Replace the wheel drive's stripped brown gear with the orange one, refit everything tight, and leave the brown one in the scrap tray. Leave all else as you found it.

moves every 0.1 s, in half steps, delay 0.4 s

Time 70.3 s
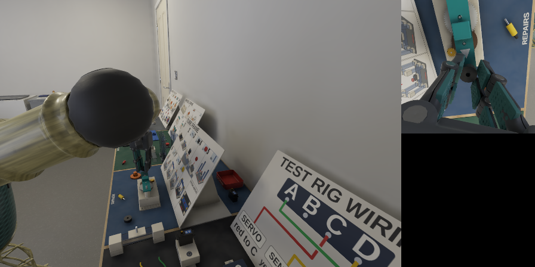C520 R444602433500600499401500513022e469515320

R479508426500594500500e486488435
R478516423498594499500e484490435
R478520423498596499500e484494435
R479524426498596499500e484498439
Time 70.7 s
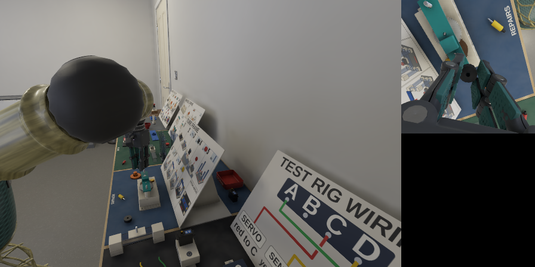C520 R442597427500600501413500548022e467511315

R480528433500594500500e486502446
R482538445500596500500e490504457
R486546455498596499500e496506472
R490556468498594499500e501508492
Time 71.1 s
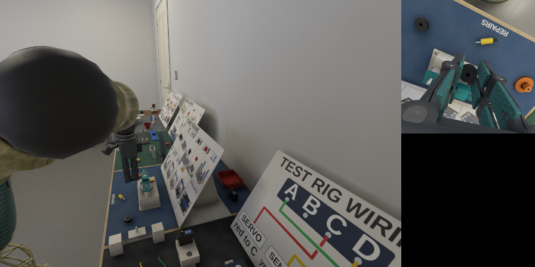C520 R437601411500600501465500594022e464509300

R493562480500586500500e505510504
R498554490500554500500e509510510
R499538497500520500500e508510512
R498526499e507510509
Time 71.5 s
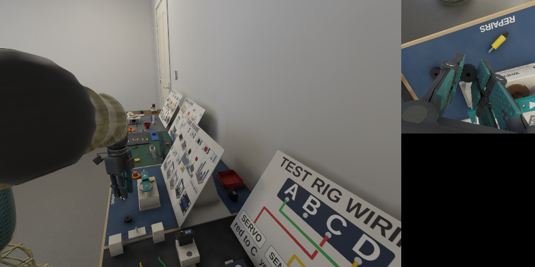C520 R433610399500600500535500594022e462510291

R497518501500500500515
hold
hold
hold
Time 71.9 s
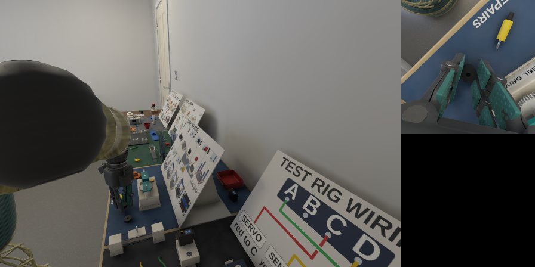C520 R433621397500600500564500577022e463512292

R500500500
hold
hold
hold
R500484500
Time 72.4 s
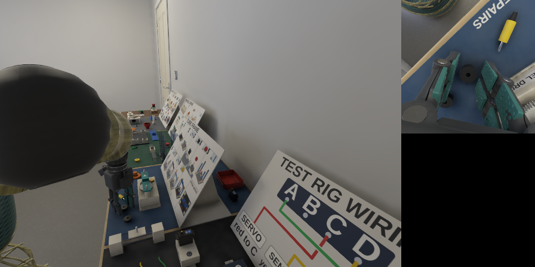C520 R433622397500600500564500577037e464513293

R500466500500506500503
R501446503500538500500
R503436508500572500500e479466489
R508434516499590497500e479460498
R514440523498596499500e481456509
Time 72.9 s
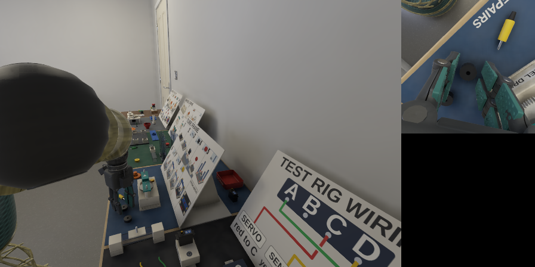C520 R433620397500600500564500577037e463513293

R521446533500598500500e480450522
R526454541500596500500e482450533
R533462551498596499500e483450545
R537470557498594499500e485454557
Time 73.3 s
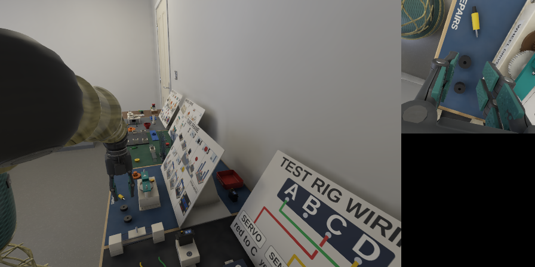C520 R434607399500600500594500533040e459506290

R537480557501594498500e484456558
R532490553501594498500e484458558
R526508541501594498500e484464558
R520526530501586498500e486472553
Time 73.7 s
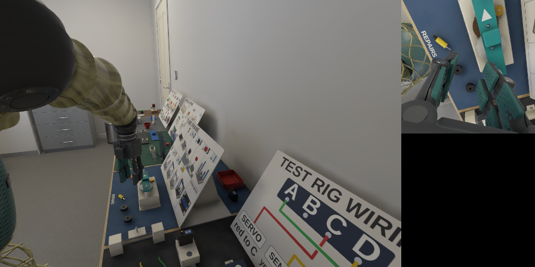C520 R441597409499600500593500462040e455495297

R509540515501554498500e497490538
R503542503501520498469
R500528500
R498510499500498500500
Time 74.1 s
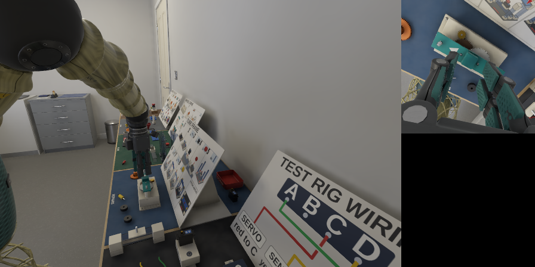C520 R447597419500600500547500412040e452487310

hold
hold
hold
R498472506
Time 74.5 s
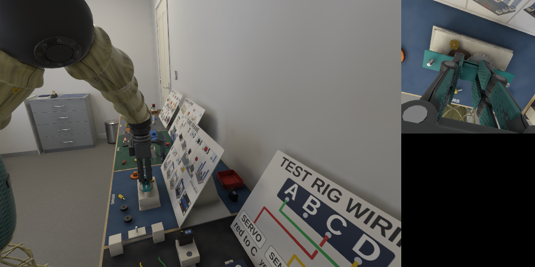C520 R449604419500600499532499405021e452486316

R492448508
R470450520e486482498
R443472539e488482528
R426498547500500500500e488480560
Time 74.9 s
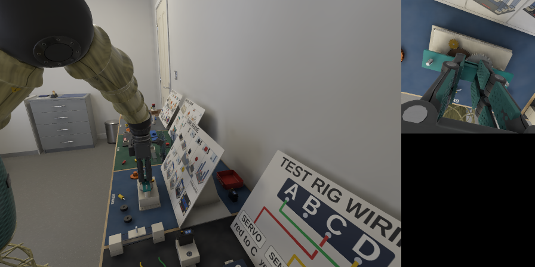C520 R448604419500600499532499405021e452486317

R421514549e486480574
R420522551e486482581
R421528549e484486584
R424540546e484494589
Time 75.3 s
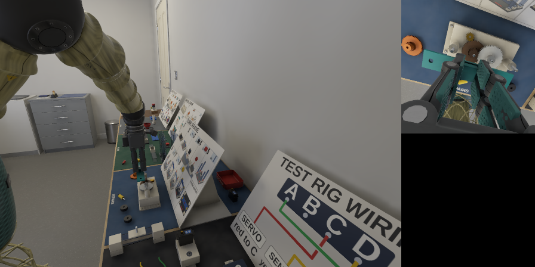C520 R440596425500600500532500405021e449481318

R433552541502502501500e486502590
R450566531e494512582
R470574520e501520570
R486562507e505522550
